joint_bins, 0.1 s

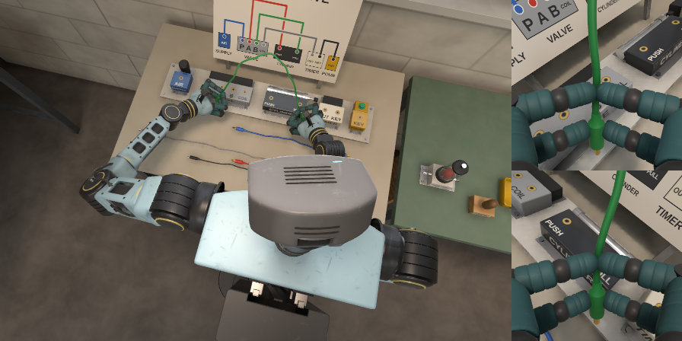R joints -6 -5 -23 102 10 -40 53, 510 28 114, 72 50 -49, 66 -71 26, 0, tips 19 -7 109, 19 8 109, -19 12 108, -19 -12 108. L joints -11 58 -14 98 123 -20 0, 512 295 119, 74 -54 -40, -65 -74 -20, 0, tips 19 7 108, 19 -8 108, -19 -12 108, -19 12 108. Torso joints 805. Base. Camera -9 57 1136, 27 6 -96, 24 -97 0

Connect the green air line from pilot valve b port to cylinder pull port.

134 134 125 117 147 147 125 0 128 128 128 128 128 128 128 128 128 128 128 128 129 109 135 123 130 129 118 0 128 128 128 128 128 128 128 128 128 128 128 128 128 128 128 128
